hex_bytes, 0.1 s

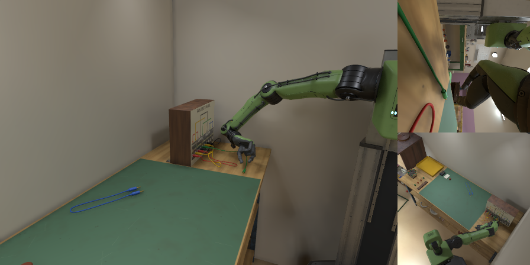R 214 426 1001, -22 50 -84, 88 -26 -39, 9, tips 15 29 124, 15 64 125, 6 43 74, -10 40 66. Base. Camera 478, 0 28 96, 100 -1 0

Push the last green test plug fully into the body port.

8587E183C85C81A801E6B800800800800800800800800800800800800800800800
